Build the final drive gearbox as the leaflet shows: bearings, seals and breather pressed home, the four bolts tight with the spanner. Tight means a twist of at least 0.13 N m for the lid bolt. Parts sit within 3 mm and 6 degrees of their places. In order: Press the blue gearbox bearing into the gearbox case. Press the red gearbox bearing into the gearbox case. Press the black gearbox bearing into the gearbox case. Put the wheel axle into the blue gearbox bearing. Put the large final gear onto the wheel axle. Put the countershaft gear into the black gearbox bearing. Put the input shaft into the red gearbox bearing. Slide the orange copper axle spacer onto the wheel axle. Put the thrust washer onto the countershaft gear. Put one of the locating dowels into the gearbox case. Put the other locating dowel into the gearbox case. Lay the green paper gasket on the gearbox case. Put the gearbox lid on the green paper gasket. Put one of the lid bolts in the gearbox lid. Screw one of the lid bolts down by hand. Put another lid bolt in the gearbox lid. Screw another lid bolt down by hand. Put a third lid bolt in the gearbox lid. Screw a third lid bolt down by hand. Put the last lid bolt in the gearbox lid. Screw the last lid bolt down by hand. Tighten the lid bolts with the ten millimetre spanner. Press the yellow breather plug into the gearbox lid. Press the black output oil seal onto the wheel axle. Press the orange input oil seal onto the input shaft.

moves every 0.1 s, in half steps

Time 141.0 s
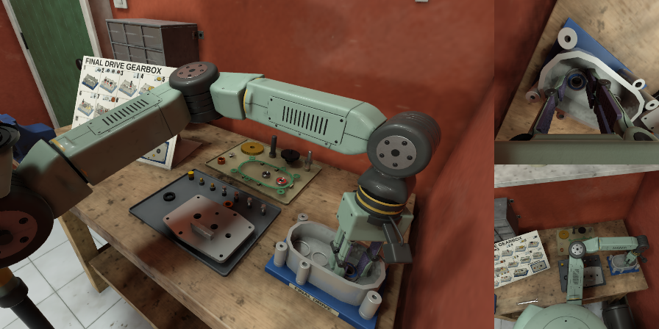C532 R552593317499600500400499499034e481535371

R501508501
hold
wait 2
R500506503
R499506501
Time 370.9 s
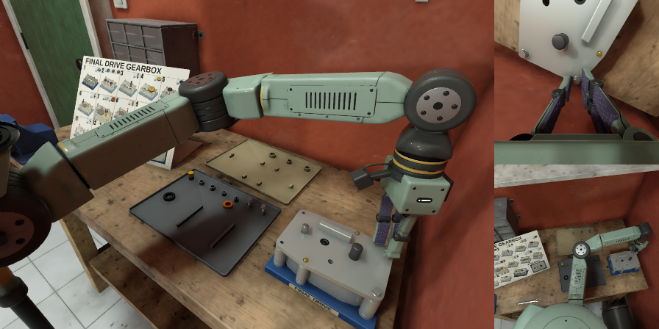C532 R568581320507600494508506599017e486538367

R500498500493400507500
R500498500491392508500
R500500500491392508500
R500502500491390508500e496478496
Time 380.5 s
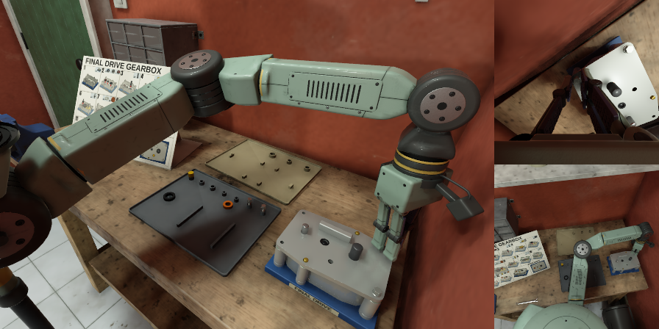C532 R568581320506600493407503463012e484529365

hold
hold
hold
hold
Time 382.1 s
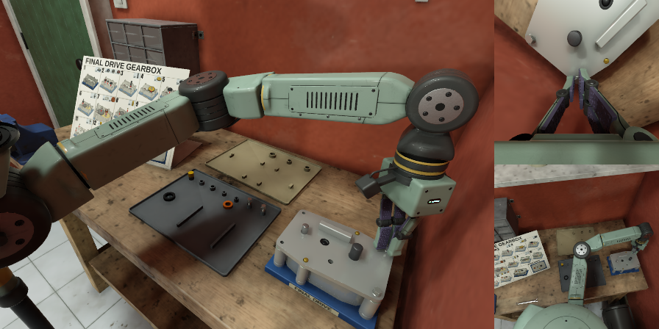C532 R568581320507600493497507600006e486538366

R500500503503542494500
R500500503501510499500
hold
hold
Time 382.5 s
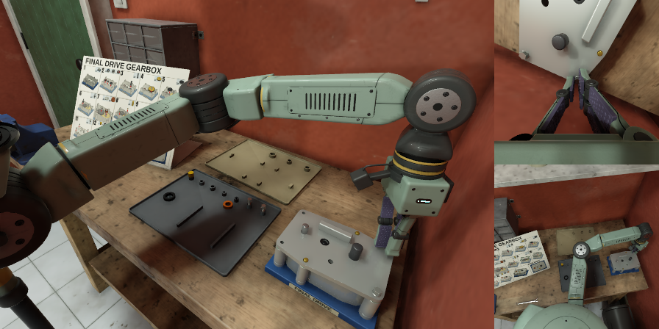C532 R568581320507599493516506599006e486538367

R500500503500498500515
R500500503500498500511
hold
hold
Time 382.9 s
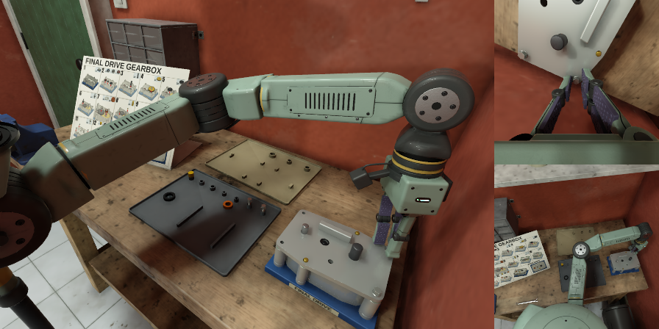C532 R568581320507599493515506599017e486538367

hold
hold
R500500500499476501500
R500500500496432504500
R500500500493402507500
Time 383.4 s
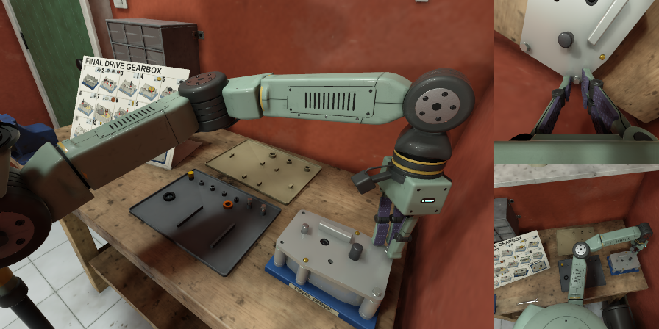C532 R568581320508600494492507599017e485538367

R500500500491390508500
R500500500491390508500
R500500500491392508500
R500498500491392508500e493474496
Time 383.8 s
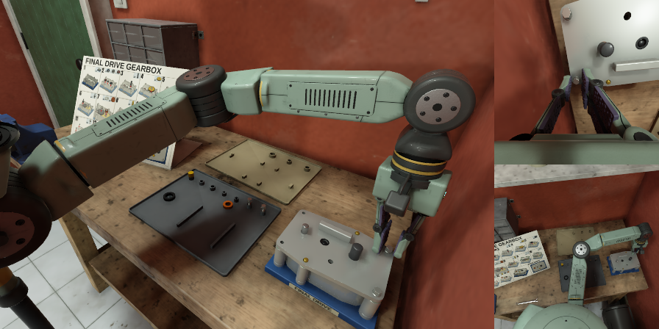C532 R568581320507600493420510560017e485535366

R500500500491390508500
R500500500493390510500
R500500500493392510500
R501500499494416506500
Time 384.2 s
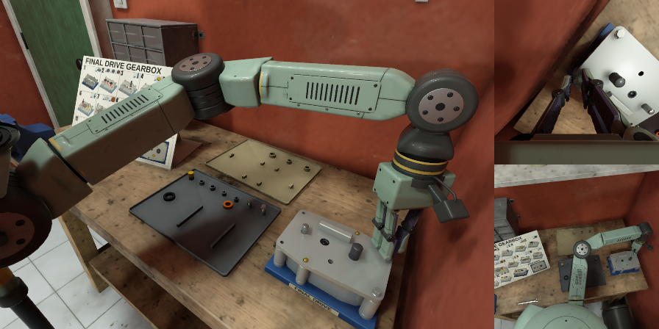C532 R568581320506600493402505480017e484529365

R500498500499460501500
R499500501500488500483
hold
hold
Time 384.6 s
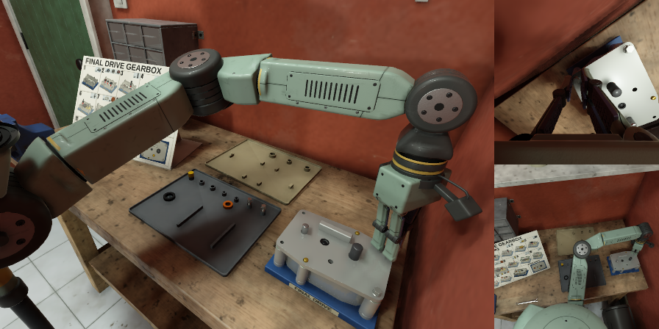C532 R568581320507600493407504463012e483528365

hold
hold
hold
hold
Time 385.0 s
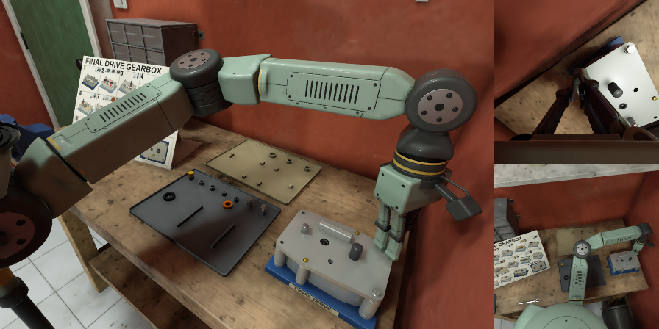C532 R568581320507600493407504463007e483528365

hold
R499500499501526499500
R499500499504570496500
R497500500507602493500
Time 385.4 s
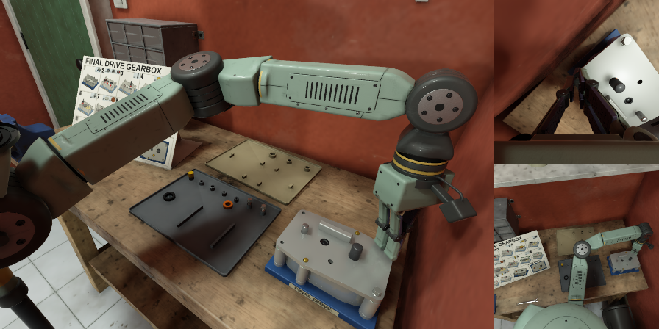C532 R568581320507600493401506486006e484530365

R497500500507610493500
R497500500509612492500
R497498500509612492500
R499498501509612492500
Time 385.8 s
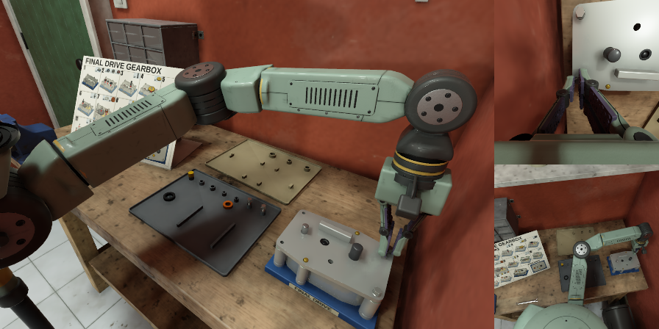C532 R568581320507600493423510563006e485534366

R499498501509614492500
R499498501509610492500
R499498501509612492500
R500498503507584493500
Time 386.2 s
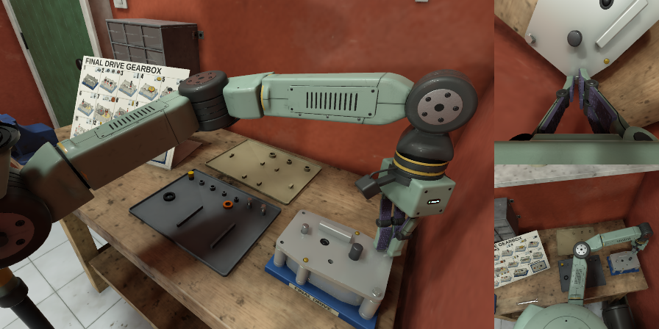C532 R568581320507600493497507600006e486538366

R500498503504542496500
hold
hold
R500498503499498499515
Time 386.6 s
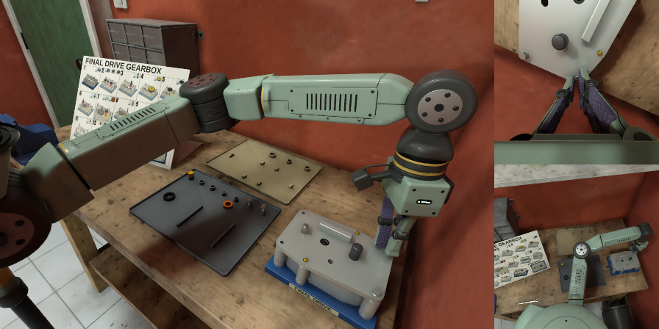C532 R568581320507600494516505599006e486538366

R500498503500498500511
hold
hold
R500502500500492500500
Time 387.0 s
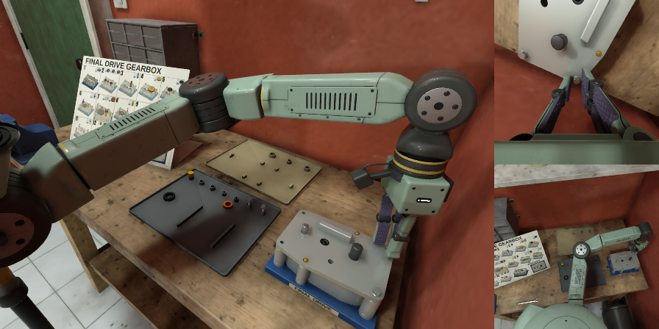C532 R568581320507600494515505599017e486538366

R500500500497454503500
R500500500494412506500
R500500500493394507500
R500500500493392507500
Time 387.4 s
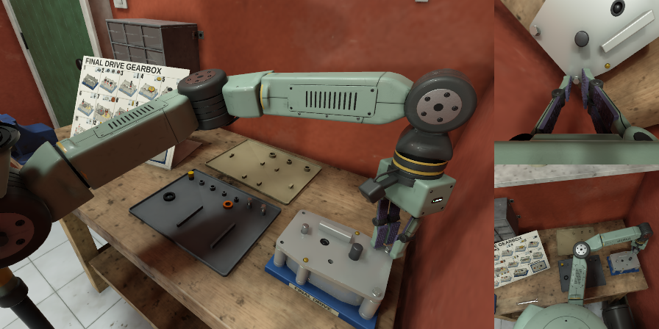C532 R568581320507600494461508592017e485536366

R500500500493390507500
R500500500493390507500
R500500500491392508500
R500500500491390508500
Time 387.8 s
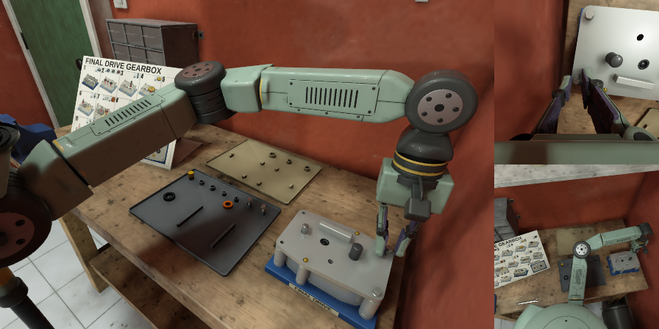C532 R568581320507600494406508533017e484533366

R500498500493390507500
R500498500493396507500e494476494
R500500500496436504500
R500500500499476501483
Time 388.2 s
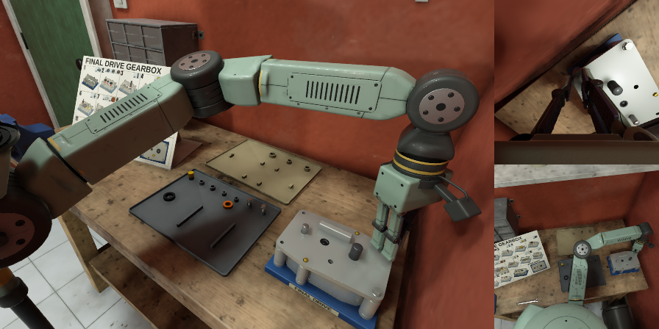C532 R568581320507600494406504465017e484529365

hold
hold
hold
hold
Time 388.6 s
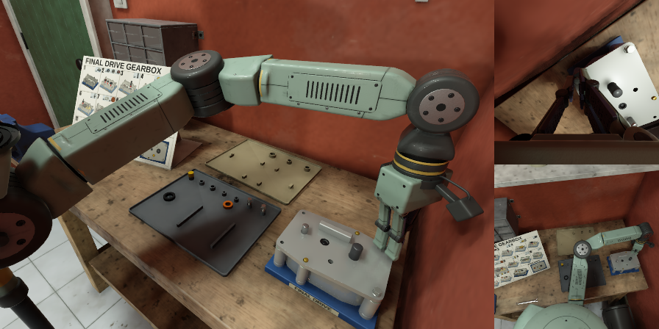C532 R568581320507600494407504463007e484529365

hold
R497500500500510500500
R497500500503548497500
R497500500506588494500
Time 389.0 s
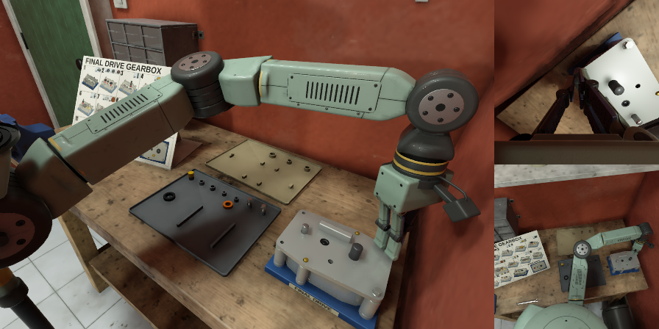C532 R568581320507600494403506478006e484530365

R497500500507606493500
R497500500509612492500
R497500500509612492500
R499500501510614493500
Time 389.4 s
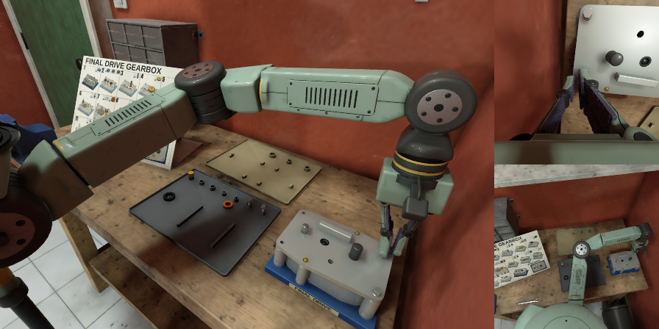C532 R568581320508599494417510555006e485534366

R499500501510612493500
R499500501509612492500
R499498501507608493500
R500498503507602493500
